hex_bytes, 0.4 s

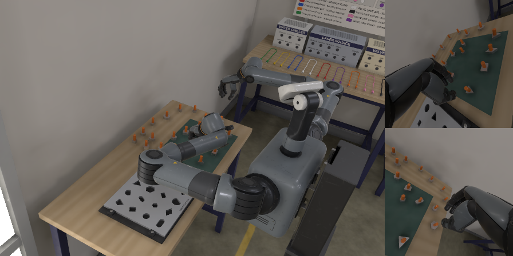R 259 852 1495, 1 100 0, -82 1 58, 21, tips 17 27 123, 25 64 124, 6 66 124, -14 66 121. L 125 932 1178, -1 100 -1, 42 0 -91, 21, tips 17 -27 123, 25 -64 124, 6 -65 124, -13 -40 66. Base. Camera 1043, 6 58 81, 99 -10 0

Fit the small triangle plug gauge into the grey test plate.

7FE801804800800800C508007FE7F67FD7F87F88007FA80780080080090380D9907FC7FD8EDC878007E47F87FD8067F88007FF7FD8007FF7F07FF8007FE
